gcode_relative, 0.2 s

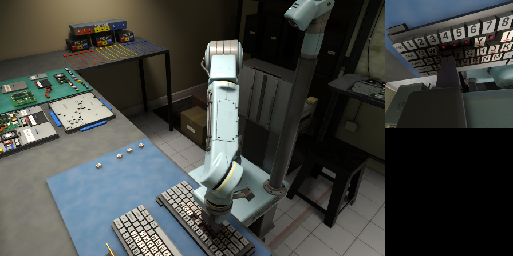R 360 267 910, 0 -1 -100, -1 -100 1, 0. Camera 672 555 1508, -52 -65 -56, -78 62 1

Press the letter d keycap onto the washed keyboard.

G91 G1 X1.8 Y-11.1 Z4.4 A0.0 B0.1 C1.5 S24.0
